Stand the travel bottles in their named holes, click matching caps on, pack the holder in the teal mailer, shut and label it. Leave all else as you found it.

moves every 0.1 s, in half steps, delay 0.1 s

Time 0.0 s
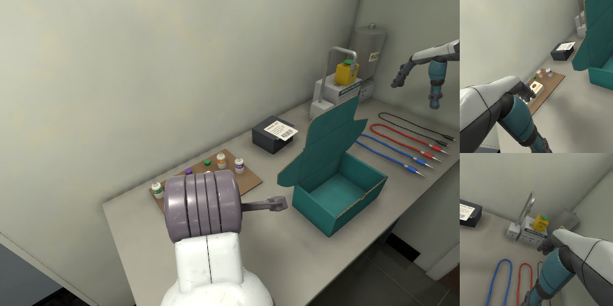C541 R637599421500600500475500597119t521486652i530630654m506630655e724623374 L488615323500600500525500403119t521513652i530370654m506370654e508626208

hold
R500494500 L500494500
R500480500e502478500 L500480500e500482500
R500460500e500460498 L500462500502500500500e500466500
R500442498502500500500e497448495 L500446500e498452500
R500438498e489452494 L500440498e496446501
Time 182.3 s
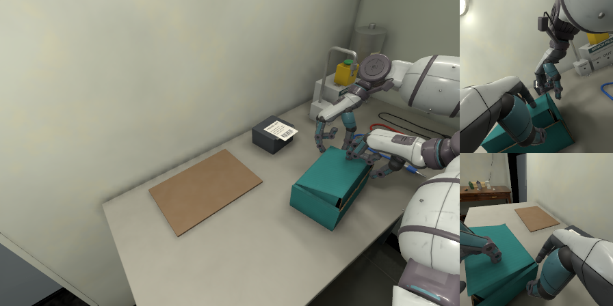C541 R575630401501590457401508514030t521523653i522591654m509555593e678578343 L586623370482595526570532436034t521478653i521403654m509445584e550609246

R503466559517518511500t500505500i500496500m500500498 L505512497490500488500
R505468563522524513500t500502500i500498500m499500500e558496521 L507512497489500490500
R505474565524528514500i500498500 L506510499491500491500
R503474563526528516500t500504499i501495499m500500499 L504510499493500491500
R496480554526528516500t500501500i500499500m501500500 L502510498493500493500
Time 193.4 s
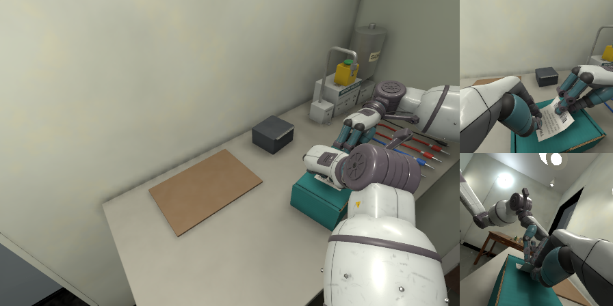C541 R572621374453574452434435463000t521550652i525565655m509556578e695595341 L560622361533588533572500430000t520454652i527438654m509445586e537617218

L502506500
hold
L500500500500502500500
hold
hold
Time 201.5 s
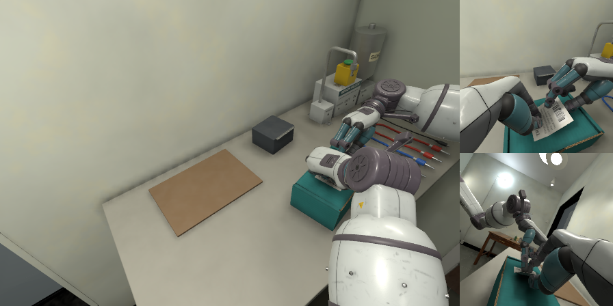C541 R571619374453575453434435462011t522536653i523580655m509554593e695595341 L562625364532588534572500430000t521453653i526438654m509446589e539619220

Lt500494498i501504499
Li501503499m500500497
hold
Lm500500498
R499502504t499500500 Lt499493498i500504498
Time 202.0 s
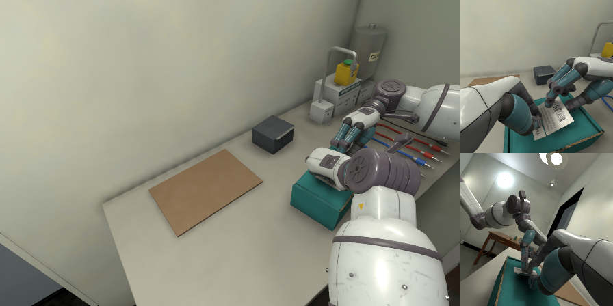C541 R571619374453575453434435463012t522535653i523580655m509554593e695595341 L562626363532588534572500430000t522453653i527438654m509446586e539619220

R501502506
R505502507 Lt500493498m500500499
R507502509 Lt500492498
R508502511 L500512502500500500500i501504498
R508500511
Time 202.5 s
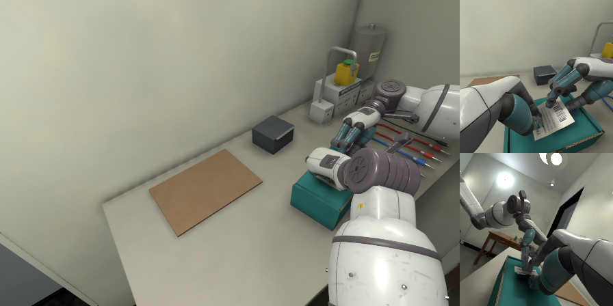C541 R572620374453575452434435463012t521535653i523580655m509554593e695595341 L562626363533588534572500430000t522453653i526439654m509446584e539619220

R506498511 L500512500
Rt500500501 Lt499491498i500505498
hold
hold
hold
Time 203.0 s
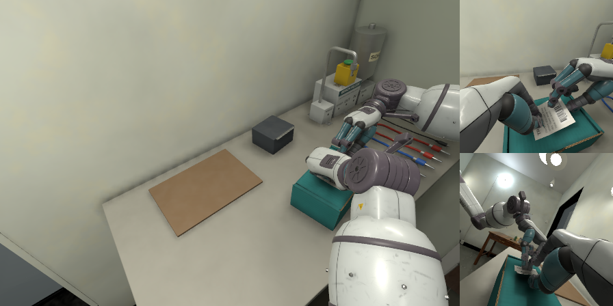C541 R573620376453574452434435463011t522535654i523580655m509554593e695595341 L562626364533588534572500430000t523453653i526439654m509446584e540619220

Rt499500499
Rt500501499
Rt500502499
Rt500501500
Lt499494498i500502499
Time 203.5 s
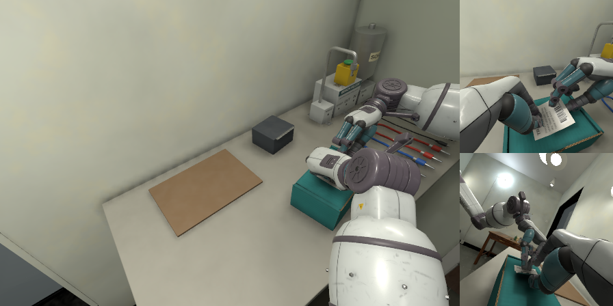C541 R573620376453575453434435463010t521536653i523580655m509554593e695595341 L562625364533588534572500430000t523453654i526439654m509446584e540619220

Lt499495498
Li500501499m500500501
Lt498496499
Lt499493498i501504499
L496514497t499492498
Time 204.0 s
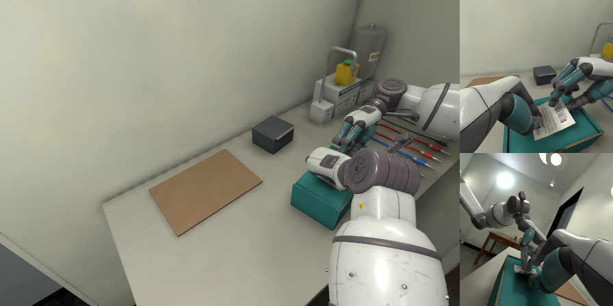C541 R573620376453575453434435463010t521536653i523580655m509554593e695595341 L562626364533588534572500430000t523453653i526438654m509446585e540619220

L496516497
Lm500500499
R500504502 Li500506498
R501504504 Lt498493498
R503504507 Lt498492498
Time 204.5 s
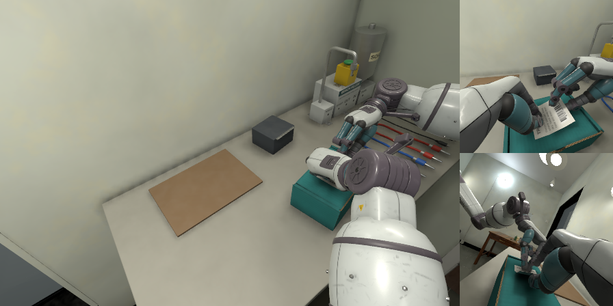C541 R573620376453575453434435462010t521536653i523580655m509554593e695595341 L562626363533588534571500430000t524452653i526437655m509446584e540619220

R503502507
R503502507
R503504507
R503504508
R503504507
